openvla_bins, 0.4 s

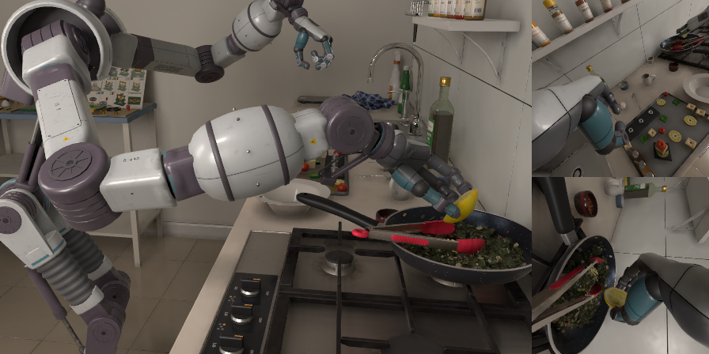R 334 45 898, 70 68 -22, 52 -28 81, 37, tips 22 25 154, 30 82 155, 6 83 155. L 147 -336 1588, -7 98 16, -90 -14 42, 7, tips 24 -38 133, 26 -78 135, 9 -54 93. Base. Camera 480, 0 -95 -32

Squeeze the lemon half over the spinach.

154 137 101 128 128 128 46 128 128 128 128 128 128 128 128 128 128 128 128 128 128 128 16 128 128 128 128 128 128 128 128 128 128 128 128
